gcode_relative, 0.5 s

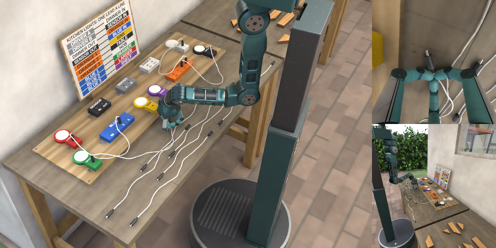R 358 84 0, 0 0 -100, -91 41 0, 4, tips 0 -10 137, 9 5 138, -9 5 138. Base. Camera -243 1250 1346, 29 -64 -71, -91 -42 1

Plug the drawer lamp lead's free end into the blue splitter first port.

G91 G1 X0.1 Y0.2 Z6.3 A0.0 B0.0 C0.0 S7.8
M100 (thumb) 0.0 17.3 -16.5
M100 (index) -20.7 -11.9 -25.9
M100 (middle) 20.7 -12.2 -25.0
